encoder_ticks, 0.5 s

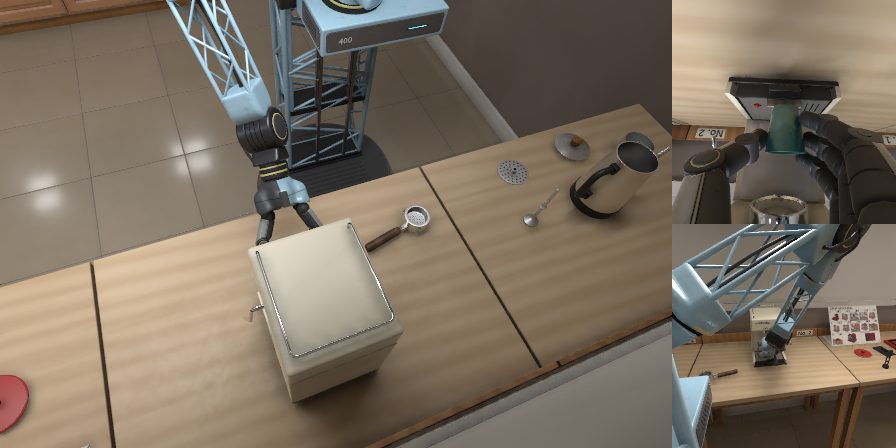R joints 79 56 41 126 -24 -24 -126, 633 -338 120, 76 1 -65, 0 100 1, 43, tips 0 -33 175, 30 28 177, 0 34 179, -30 28 178. Torso joints 566. Base. Camera 1026 -452 958, -45 23 -86, 35 93 6
2944,2680,2514,3485,1771,1779,612,43,0,-33,175,30,28,177,0,34,179,-30,28,178,566,0,0,2048

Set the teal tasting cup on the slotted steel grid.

2876,2704,2508,3404,1823,1816,603,29,0,-26,174,30,27,177,0,24,176,-30,26,178,566,0,0,2048
